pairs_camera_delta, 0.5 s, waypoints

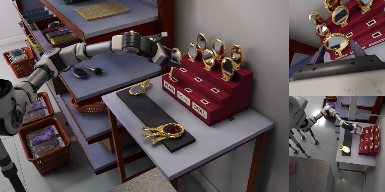R 118 -157 1162, 74 16 66, 36 73 -58, 79. Base. Camera 738, -8 -83 -55

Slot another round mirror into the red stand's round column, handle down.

position x=+93 y=-14 z=-11 rotation rx=-13.5 ry=+2.7 rz=-16.3 grip=-8 | base forward=+0 left=+0 turn_left=+0.0
